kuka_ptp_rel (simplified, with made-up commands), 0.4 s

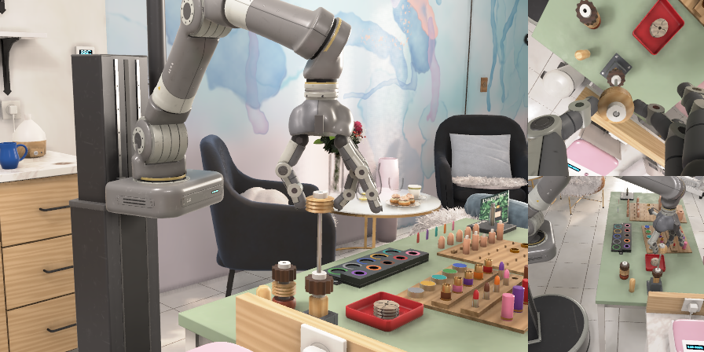R joints 26 34 -1 72 -25 88 -73, 625 -291 276, 0 1 -100, 95 32 0, 46, tips 0 -36 176, 30 95 177, 0 33 178, -30 98 175. Torso joints 698. Base. Camera 1032 -1301 501, -45 88 -17, 89 46 0

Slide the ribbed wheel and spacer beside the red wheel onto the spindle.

PTP_REL {A1 -3.14, A2 -2.47, A3 -1.23, A4 9.21, A5 0.65, A6 -14.52, A7 9.26}
GRIP(31.4)
